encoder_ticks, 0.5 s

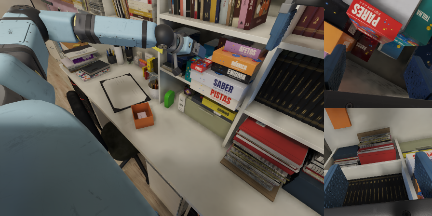R joints 113 9 -79 98 -65 101 -87, 428 59 655, 0 0 -100, 0 100 0, 94. L joints 110 74 -114 116 52 -35 75, 635 401 481, 82 -21 -53, 1 93 -36, 82. Torso joints 407. Camera 124 59 737, 51 53 -68, 72 -69 0
3333,2152,1154,3160,1307,3196,1062,94,3300,2888,752,3368,2638,1646,2906,82,407

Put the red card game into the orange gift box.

3331,2153,1153,3162,1306,3195,1063,94,3377,2812,721,3317,2936,1464,2653,82,408
